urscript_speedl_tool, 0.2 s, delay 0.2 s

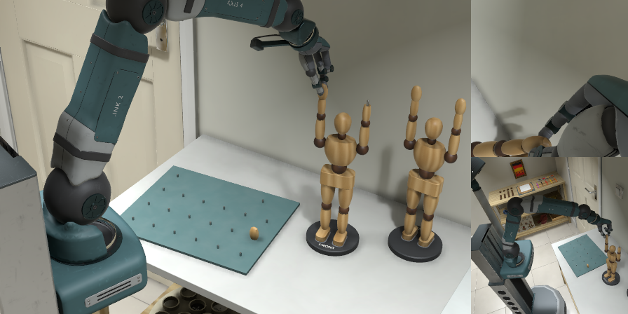R 191 785 1515, 27 95 -14, 45 0 89, 3, tips 15 33 125, 16 59 126, 6 44 68. Camera 1194, 0 54 84, 100 0 0

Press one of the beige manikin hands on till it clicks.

speedl(in_tool([0.002, -0.001, 0.005, 0.00, 0.00, 0.00]), a=5)
rq_move(254)
set_thumb([0.000, 0.000, 0.000])
set_index([0.000, 0.000, 0.000])
set_middle([0.000, 0.000, 0.000])
